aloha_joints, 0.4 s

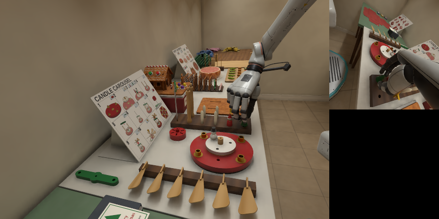R joints 73 28 111 19 76 -160, 300 -370 74, 3 3 -100, 77 63 4, 27, tips 21 42 176, 34 90 178, 8 90 178, -14 57 94, -30 55 85. Torso joints 536. Base. Camera 624 395 485, 3 -91 -41, -100 1 -10
[1.279, 0.496, 1.945, 0.334, 1.321, -2.788, 0.20, 0.021, 0.042, 0.176, 0.034, 0.090, 0.178, 0.008, 0.090, 0.178, -0.014, 0.057, 0.094, -0.030, 0.055, 0.085, 0.536, 0.000, 0.000, 0.000]

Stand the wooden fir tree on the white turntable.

[1.277, 0.509, 1.938, 0.331, 1.316, -2.787, 0.18, 0.022, 0.044, 0.176, 0.034, 0.088, 0.178, 0.009, 0.087, 0.177, -0.014, 0.058, 0.093, -0.030, 0.055, 0.085, 0.536, 0.000, 0.000, 0.000]
